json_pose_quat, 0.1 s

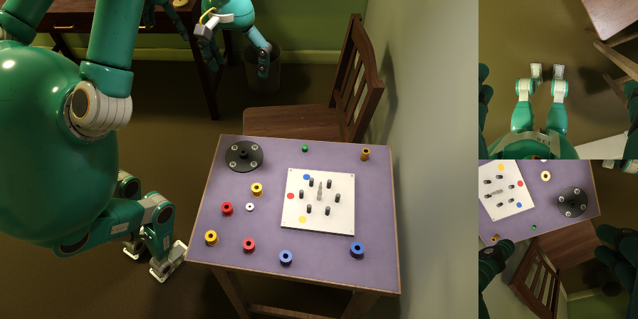R 262 -494 358, 1 0 -100, -17 99 0, 80, tips 0 -53 146, 12 44 147, -12 44 147. L 432 -77 208, 0 0 -100, 0 -100 0, 126, tips 0 75 145, 12 -74 147, -12 -74 147. Base. Camera -117 -849 768, 41 43 -80, 59 -79 -13
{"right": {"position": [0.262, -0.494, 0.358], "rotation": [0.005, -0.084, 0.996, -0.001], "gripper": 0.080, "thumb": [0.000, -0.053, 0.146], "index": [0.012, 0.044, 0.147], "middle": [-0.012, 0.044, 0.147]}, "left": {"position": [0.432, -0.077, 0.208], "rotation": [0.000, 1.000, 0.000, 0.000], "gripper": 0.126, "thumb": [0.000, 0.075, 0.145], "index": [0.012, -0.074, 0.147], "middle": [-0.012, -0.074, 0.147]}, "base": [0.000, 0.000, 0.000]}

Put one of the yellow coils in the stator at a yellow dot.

{"right": {"position": [0.217, -0.500, 0.334], "rotation": [0.001, -0.119, 0.993, -0.001], "gripper": 0.062, "thumb": [0.000, -0.045, 0.146], "index": [0.012, 0.032, 0.147], "middle": [-0.012, 0.032, 0.147]}}
